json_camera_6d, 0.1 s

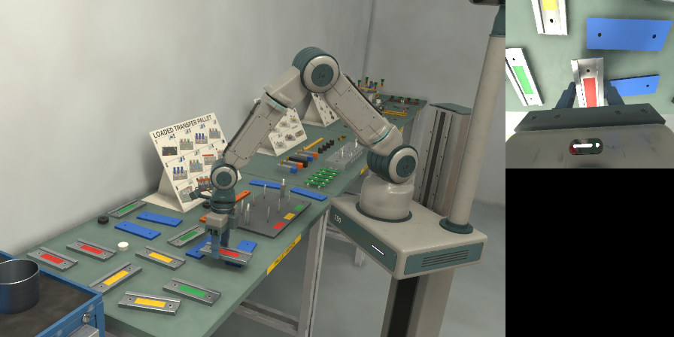R -91 224 1281, -7 94 33, 35 -29 89, 52. Base. Camera 691, 7 -94 -33
{"arm": {"position": [-0.091, 0.224, 1.281], "rotation": [-0.933, -0.179, 0.312, 0.353, -0.290, 0.890], "gripper": 0.052}, "base": [0.000, 0.000, 0.000]}

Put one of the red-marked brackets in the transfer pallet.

{"arm": {"position": [-0.076, 0.187, 1.326], "rotation": [-0.924, -0.183, 0.337, 0.378, -0.288, 0.880], "gripper": 0.041}, "base": [0.000, 0.000, -0.001]}
